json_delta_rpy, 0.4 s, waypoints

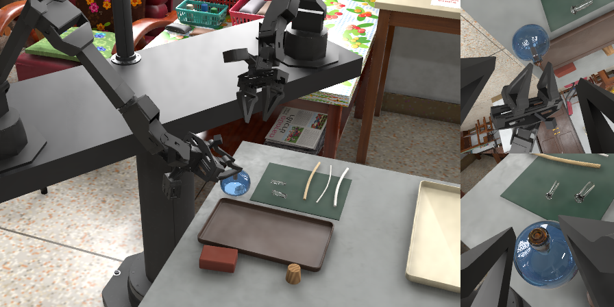R 418 -59 71, 13 84 -53, 99 -17 -1, 36. L 357 47 135, 44 -54 -72, 88 8 48, 66. Camera 1328 -737 860, -67 49 -55, 58 81 2

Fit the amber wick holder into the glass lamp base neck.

{"right": {"position": {"x": -4.1, "y": -22.1, "z": 35.8}, "rotation": {"roll": -0.1, "pitch": 0.7, "yaw": 0.6}, "grip": 1.00}, "left": {"position": {"x": 0.2, "y": -0.1, "z": 0.0}}}
